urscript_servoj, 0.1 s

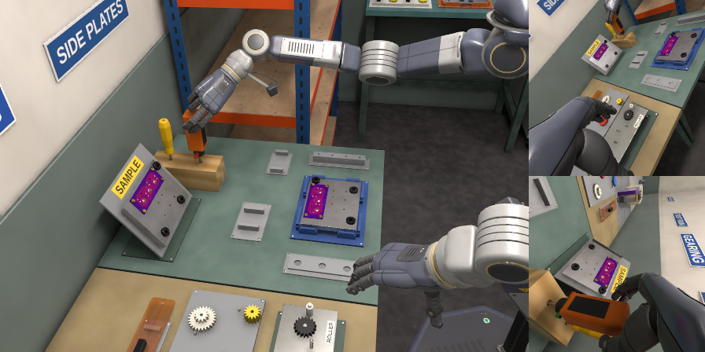R joints 42 73 -47 34 87 -55 -112, 748 -430 205, 68 -27 -68, 39 92 3, 54, tips 16 12 125, 24 82 126, 7 82 126, -10 42 58, -22 41 52. L joints 33 51 -19 99 57 -116 -28, 480 220 252, 0 0 -100, -62 78 0, 96, tips 15 12 123, 21 -106 124, 4 -106 125, -13 -107 122, -28 -104 102. Torso joints 586. Base. Camera 722 635 864, -10 -77 -63, -98 17 -6
servoj([0.7266, 1.2711, -0.8189, 0.5985, 1.5233, -0.9538, -1.9531]) # right
rq_move(111) # right
set_thumb([0.016, 0.012, 0.125]) # right
set_index([0.024, 0.082, 0.126]) # right
set_middle([0.007, 0.082, 0.126]) # right
set_ring([-0.010, 0.042, 0.058]) # right
set_little([-0.022, 0.041, 0.052]) # right
servoj([0.5688, 0.8913, -0.3358, 1.7300, 0.9995, -2.0171, -0.4946]) # left
rq_move(0) # left
set_thumb([0.015, 0.012, 0.123]) # left
set_index([0.021, -0.106, 0.124]) # left
set_middle([0.004, -0.106, 0.125]) # left
set_ring([-0.013, -0.107, 0.122]) # left
set_little([-0.028, -0.104, 0.102]) # left
set_torso([0.586])
set_base([0.000, 0.000, 0.0000])

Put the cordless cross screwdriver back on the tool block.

servoj([0.7264, 1.2708, -0.8192, 0.5975, 1.5231, -0.9541, -1.9533]) # right
rq_move(68) # right
set_thumb([0.015, 0.004, 0.124]) # right
set_index([0.024, 0.089, 0.125]) # right
set_middle([0.007, 0.090, 0.126]) # right
set_ring([-0.010, 0.041, 0.063]) # right
set_little([-0.021, 0.040, 0.056]) # right
